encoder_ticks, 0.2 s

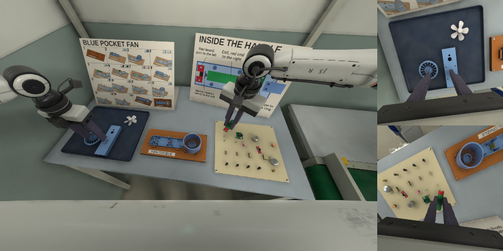R joints 96 40 -102 106 -88 81 106, 441 -168 71, 0 0 -100, 66 75 0, 17. L joints 102 75 -114 110 89 -78 26, 400 383 45, 0 0 -100, -15 -99 0, 62. Torso joints 338. Base. Head 0 55. Camera 142 0 490, 57 0 -82, 0 -100 0
3140,2507,884,3253,1049,2968,3254,17,3209,2897,754,3303,3060,1165,2349,62,338,0,0,2048,2048,2674

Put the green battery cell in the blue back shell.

3135,2432,902,3246,1052,2977,3101,11,3208,2897,754,3302,3060,1167,2348,62,338,0,0,2048,2048,2673
